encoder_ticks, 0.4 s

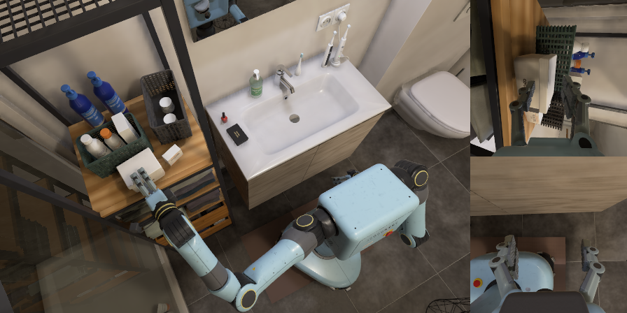R joints -34 -1 134 0 -59 -1, 278 -239 514, 50 0 -87, 1 -100 0, 104. L joints 56 110 83 -80 60 92, 433 677 1297, 95 21 -24, 24 4 97, 51. Torso joints 213. Camera 19 517 2094, 39 -15 -91, -46 -89 -5
1661,2040,3577,2047,1378,2037,104,2688,3300,2991,1137,2736,3091,51,213

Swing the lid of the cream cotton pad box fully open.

1661,2040,3576,2047,1378,2037,104,2612,3374,2948,1236,2684,3059,51,213
